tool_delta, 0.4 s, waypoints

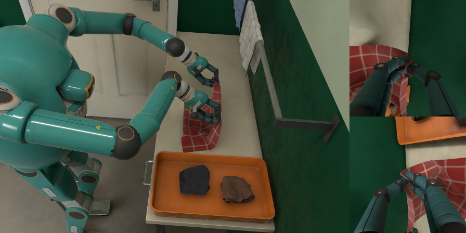R 189 804 766, 74 67 -4, -67 74 3, 0, tips 0 -5 146, 12 2 146, -12 1 147. L 207 807 978, 75 66 -4, 66 -75 -3, 0, tips 0 4 146, 12 -4 146, -12 -2 147. Base. Camera 1760, 3 72 69, 100 -4 0

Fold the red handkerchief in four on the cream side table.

R500526530498500500500t500524486i500483491m500482490 L499476531502500500500t500476486i500516491m500519490 B500500500
